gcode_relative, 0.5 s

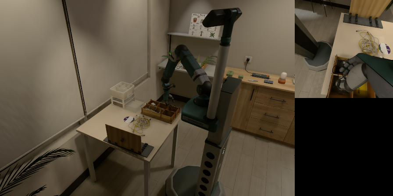R 404 -186 167, -44 -46 -77, 21 78 -59, 25, tips 15 27 124, 24 67 125, 6 68 126. Base. Camera -329 1239 1151, 50 -70 -51, -82 -58 0

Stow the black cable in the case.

G91 G1 X-17.8 Y-13.5 Z-2.2 A-6.4 B-9.9 C-52.1 S25.8
